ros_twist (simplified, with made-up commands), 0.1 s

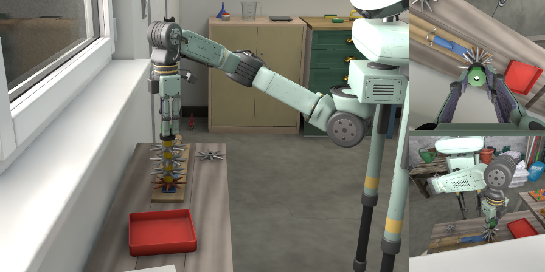R 741 154 203, 0 0 -100, -50 87 0, 33. Base. Camera 521 1411 644, 9 -93 -35, -100 -9 0

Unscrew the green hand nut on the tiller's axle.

twist: {linear: {x: 0.000, y: 0.000, z: 0.000}, angular: {x: 0.00, y: 0.00, z: 0.16}}
gripper: {position: 0.020}
cmd_vel: {linear: {x: 0.000, y: 0.000}, angular: {z: 0.00}}
